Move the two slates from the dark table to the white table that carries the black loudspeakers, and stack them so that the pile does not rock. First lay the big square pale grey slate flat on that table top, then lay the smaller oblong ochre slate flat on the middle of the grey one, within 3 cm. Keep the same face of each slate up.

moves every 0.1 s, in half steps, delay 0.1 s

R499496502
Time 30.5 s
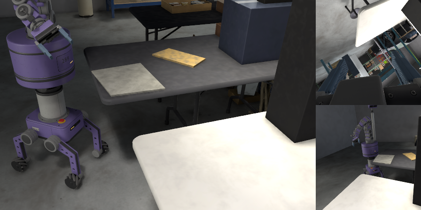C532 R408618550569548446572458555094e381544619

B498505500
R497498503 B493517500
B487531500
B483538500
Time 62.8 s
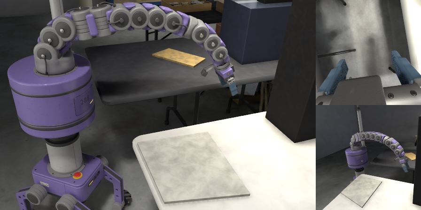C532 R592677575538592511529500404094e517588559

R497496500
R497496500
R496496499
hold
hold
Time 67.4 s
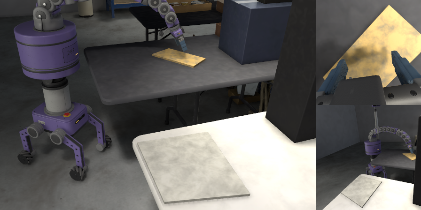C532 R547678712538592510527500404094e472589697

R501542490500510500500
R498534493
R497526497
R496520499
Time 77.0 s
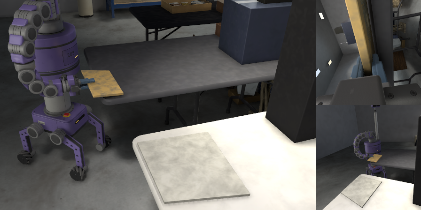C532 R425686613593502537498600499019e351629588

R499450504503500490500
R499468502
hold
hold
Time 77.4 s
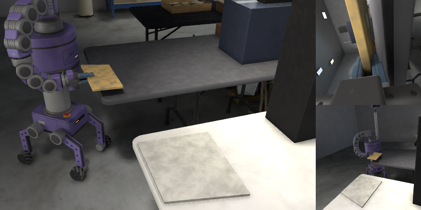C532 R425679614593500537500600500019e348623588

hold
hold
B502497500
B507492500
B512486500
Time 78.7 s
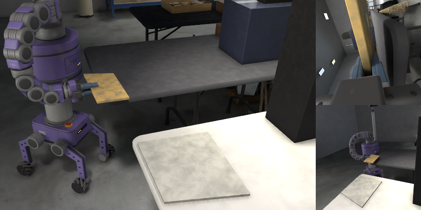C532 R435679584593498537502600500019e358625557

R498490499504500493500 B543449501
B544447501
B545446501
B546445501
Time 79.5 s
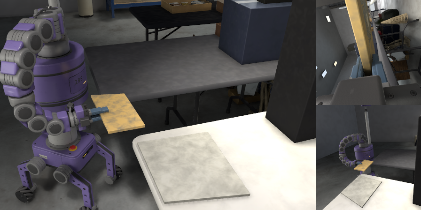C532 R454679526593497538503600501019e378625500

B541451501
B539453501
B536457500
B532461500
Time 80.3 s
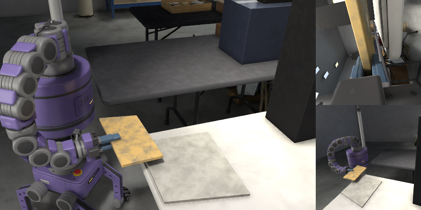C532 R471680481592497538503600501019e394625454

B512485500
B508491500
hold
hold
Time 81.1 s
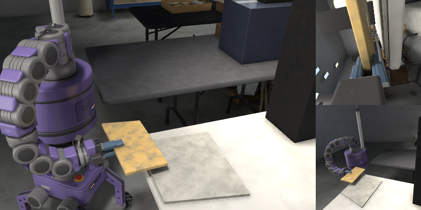C532 R474679473592497538503600501019e397625446

hold
hold
hold
R511494491502502494500
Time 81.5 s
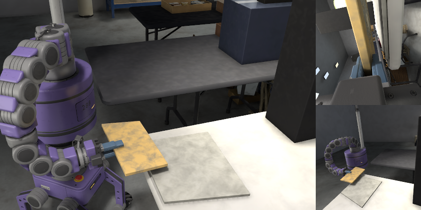C532 R473680472592497538503600501019e398626446

R524498478
R538502464501504496500
R549504455501506496500
R554504449501506496500
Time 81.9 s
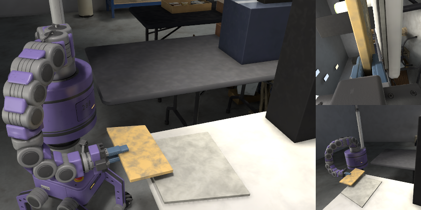C532 R480681466593497536503600501019e403627445

R554504449502506494500
R549502455502506494500
R542504460501504496500
R528504471501502496500
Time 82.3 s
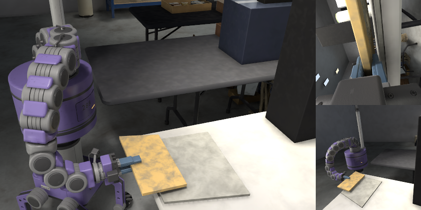C532 R491684455595498532502600501019e416630443

R515506489502502494500
R504508498
R500514500499500502518
hold
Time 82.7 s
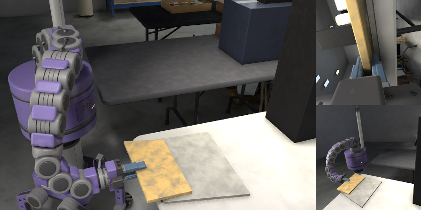C532 R494688451595497531502600501018e421633443

R497498503
R497500503
hold
hold
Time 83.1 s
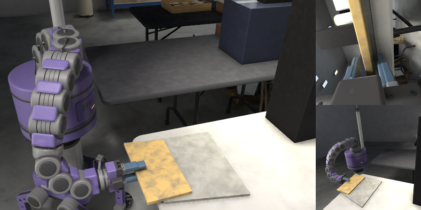C532 R494689451595499531501600500037e421634443

hold
R481498497500500500514
R464496493
R445496487
R438496486e445504487
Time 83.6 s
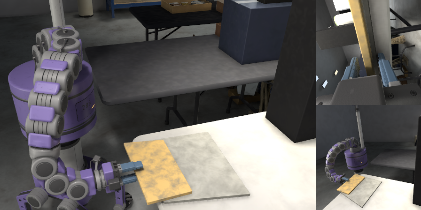C532 R490689450595499531501600500046e418634443

R452494491499500502500
R474490496498500509500
R496484502494500519500
R506482502491500526500
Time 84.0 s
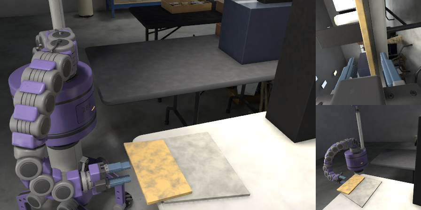C532 R481688448595503531497600499051e408628441

R509476505490500531500
R509474505490500533500
R507476504490500531500
R507482504491500526500
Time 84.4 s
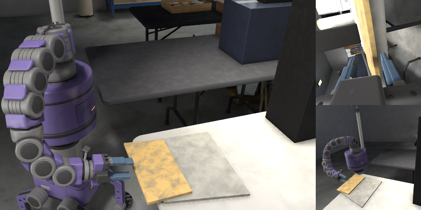C532 R482684448592524530477597493051e407613442

R512488505494500516500
R519494511
R531496510
R536496513
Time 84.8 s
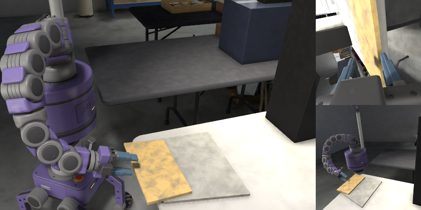C532 R485682449589537528465593489051e409604443

R551494517
R567494523
R574494527e569502512
R574496527e570504513
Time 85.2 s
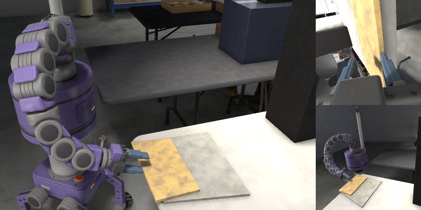C532 R496682452588537528464593489051e418604445

R573496526e569504515
R570496523e565504516
R557496520
R539496515
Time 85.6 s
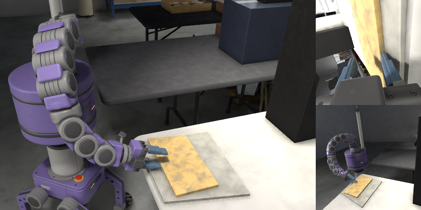C532 R511682458588537529465593489051e433604449

R522496508
hold
hold
hold
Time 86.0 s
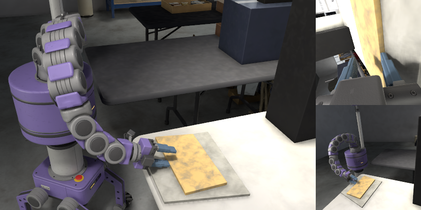C532 R517682459588537528465593488051e438604450

R484492497
R470482492
R458462488
R455444488500500500540
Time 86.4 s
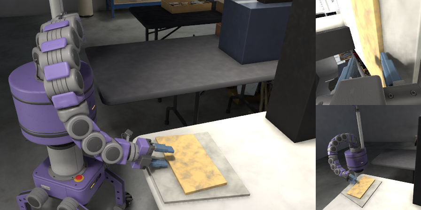C532 R514680458589537528465593489051e434603449

R445430487500500500540
R439422488500498500540
R439420485500498500533
R445428484
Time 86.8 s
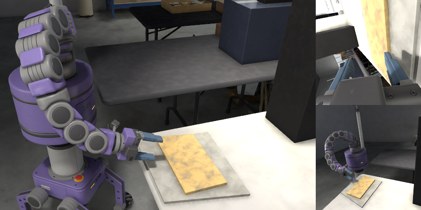C532 R503667455589537528465593488070e420591448

R458444490
R473464498
R487480500
hold
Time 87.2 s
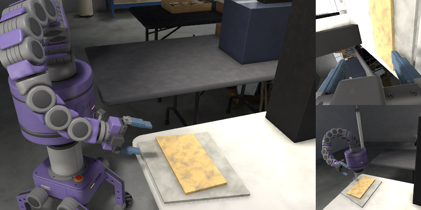C532 R494655452588538528464593488094e411580449

hold
hold
hold
hold
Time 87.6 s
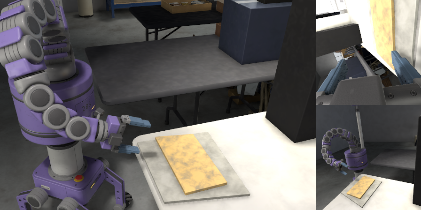C532 R493654452588537528465593488094e410580449

hold
hold
hold
hold
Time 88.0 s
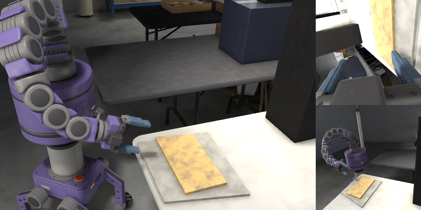C532 R493654452588537528465593488094e410580449

done
